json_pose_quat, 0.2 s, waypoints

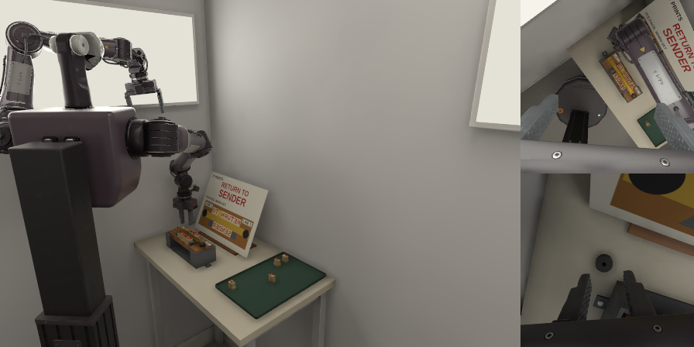R 578 -129 74, 0 0 -100, -35 -94 0, 36. L 452 -42 612, 13 -9 -99, 9 -99 10, 110. Base. Camera -885 -577 738, 96 6 -28, 6 -100 -1
{"right": {"position": [0.578, -0.129, 0.074], "rotation": [0.001, 0.984, -0.177, -0.001], "gripper": 0.036}, "left": {"position": [0.452, -0.042, 0.612], "rotation": [0.048, 0.996, 0.048, 0.063], "gripper": 0.110}, "base": [0.000, 0.000, 0.000]}

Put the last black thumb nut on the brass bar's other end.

{"right": {"position": [0.578, -0.129, 0.044], "rotation": [0.002, 0.985, -0.170, 0.001]}, "left": {"position": [0.452, -0.043, 0.612]}, "base": [0.000, 0.000, 0.001]}
